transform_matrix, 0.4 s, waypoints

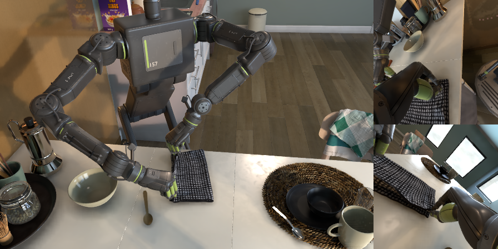R 521 -180 34, 16 26 -95, 48 82 31, 0, tips 14 39 125, 16 53 126, 6 45 62, -10 43 56, -22 42 51. L 325 -71 32, -1 1 -100, 0 100 0, 0, tips 17 -39 123, 16 -56 125, 7 -45 63, -10 -43 56, -22 -42 51. Camera 1182 -425 814, -74 35 -58, 45 89 -4
right matrix: -0.863 0.479 0.161 0.521 0.505 0.822 0.264 -0.180 -0.006 0.309 -0.951 0.034; gripper: 0.000; thumb: 0.014 0.039 0.125; index: 0.016 0.053 0.126; middle: 0.006 0.045 0.062; ring: -0.010 0.043 0.056; little: -0.022 0.042 0.051
left matrix: -1.000 0.003 -0.005 0.325 0.003 1.000 0.005 -0.071 0.005 0.005 -1.000 0.032; gripper: 0.000; thumb: 0.017 -0.039 0.123; index: 0.016 -0.056 0.125; middle: 0.007 -0.045 0.063; ring: -0.010 -0.043 0.056; little: -0.022 -0.042 0.051

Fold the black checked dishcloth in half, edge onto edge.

right matrix: -0.864 0.478 0.159 0.520 0.504 0.822 0.265 -0.179 -0.004 0.309 -0.951 0.034; thumb: 0.017 0.053 0.118; index: 0.019 0.040 0.120; middle: 0.006 0.044 0.067; ring: -0.010 0.041 0.060; little: -0.021 0.040 0.054
left matrix: -1.000 0.003 -0.005 0.325 0.003 1.000 0.005 -0.071 0.005 0.005 -1.000 0.033; thumb: 0.016 -0.050 0.118; index: 0.018 -0.045 0.119; middle: 0.007 -0.044 0.068; ring: -0.010 -0.043 0.059; little: -0.022 -0.042 0.052
